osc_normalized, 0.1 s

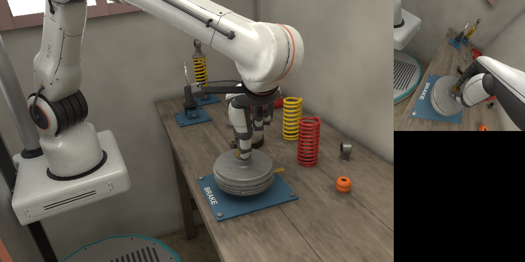R 436 -309 121, 1 4 -100, 34 94 4, 5, tips 21 47 176, 22 85 178, 9 62 102, -14 57 90, -30 56 81. Base. Camera 138 -856 497, 29 84 -46, 92 -38 -11

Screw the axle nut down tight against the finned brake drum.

[-0.001, 0.007, -0.002, 0.001, 0.001, -0.268, 1.00, 0.000, 0.000, 0.000, 0.000, 0.000, 0.000, 0.000, 0.000, -0.007, 0.000, 0.000, -0.010, 0.000, 0.003, -0.008, 0.000, 0.000, 0.000]
